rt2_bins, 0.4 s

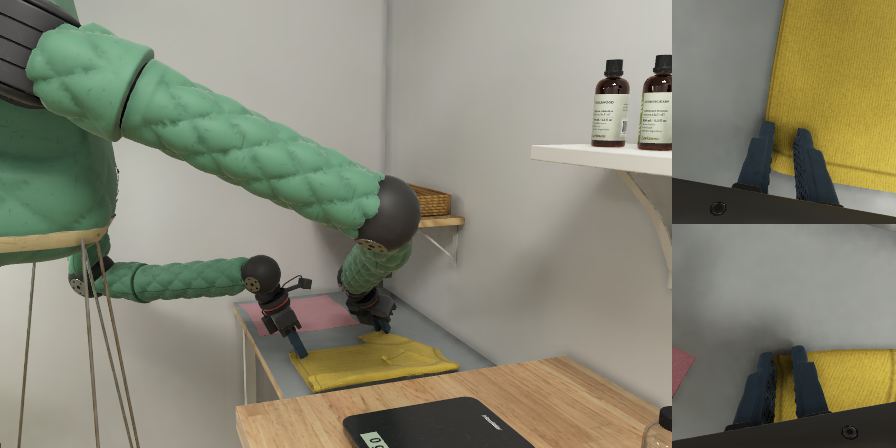R 787 211 818, 50 39 -78, 61 -79 0, 15. L 549 133 817, 43 0 -91, -1 -100 0, 18. Base. Camera 208 -1131 1360, 32 93 -18, 95 -32 0

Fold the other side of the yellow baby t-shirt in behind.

0 130 126 128 129 128 128 232 128 125 128 127 128 128 229 128 128 128
